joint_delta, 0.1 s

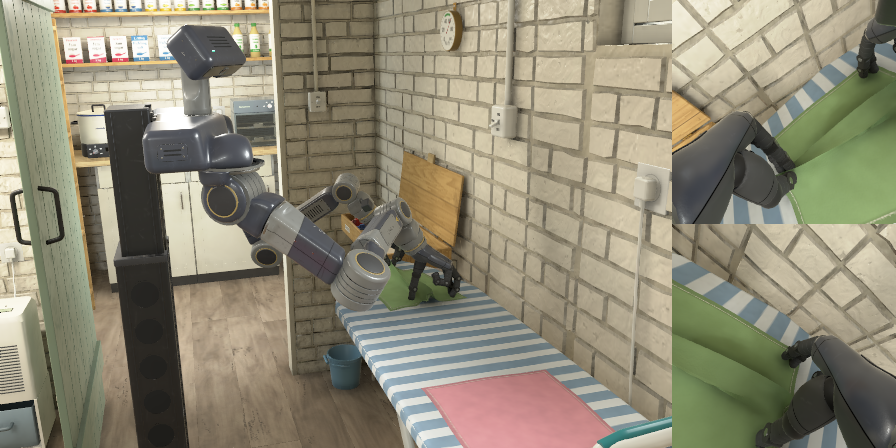R joints 30 60 -81 91 32 -77 55, 552 -83 67, -3 0 -100, 100 3 -3, 90, tips 15 -6 125, 24 101 126, 6 97 125, -10 40 65, -21 39 58. L joints 25 30 -46 105 13 -87 30, 515 103 93, 1 -13 -99, -100 2 -1, 0, tips 14 -33 123, 18 -46 124, 6 -49 122, -10 -43 56, -22 -42 51. Torso joints 569. Base. Camera -8 -1461 651, 22 94 -26, 97 -24 -3

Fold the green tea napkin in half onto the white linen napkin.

R499500501496503500498506t500499500i500502500m500513499r500500501l500500501 L500501500500500500500500t503483494i502510496m500503498r500500500l501500500
